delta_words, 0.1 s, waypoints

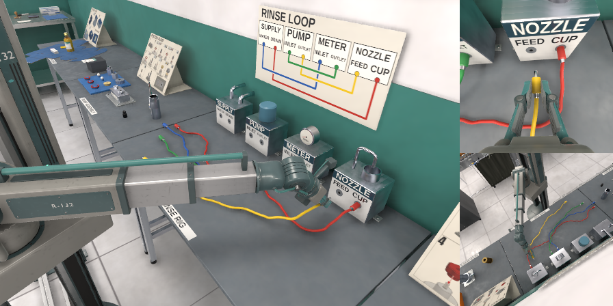R 287 645 685, 55 75 37, 56 0 -83, 16. Base. Camera 726, 0 56 83, 100 0 0

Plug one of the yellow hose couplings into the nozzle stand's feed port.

R right 28 down 14 away 25 tipaway 0 close 16 B500500500
